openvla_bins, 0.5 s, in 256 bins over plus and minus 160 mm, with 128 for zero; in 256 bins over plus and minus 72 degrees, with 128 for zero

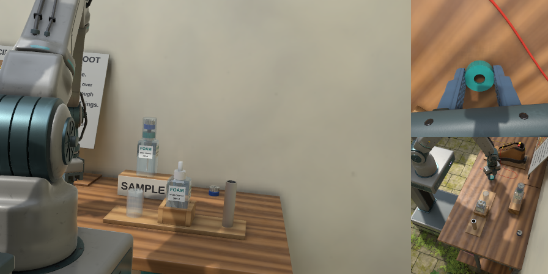R -351 165 1064, -8 98 17, -65 -18 74, 33. Base. Camera 396, 8 -98 -17

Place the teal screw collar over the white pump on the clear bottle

181 62 118 129 115 126 54 128 128 128
